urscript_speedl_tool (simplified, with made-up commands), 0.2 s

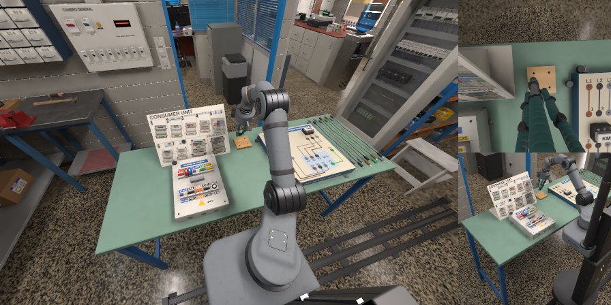R 64 621 746, -10 96 28, 56 -17 81, 30. Base. Camera 737, 0 73 68, 100 0 0

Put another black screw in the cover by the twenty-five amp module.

speedl(in_tool([0.027, -0.257, -0.036, 0.66, 0.34, -1.40]), a=5)
rq_move(220)
set_base([0.000, 0.000, 0.00])
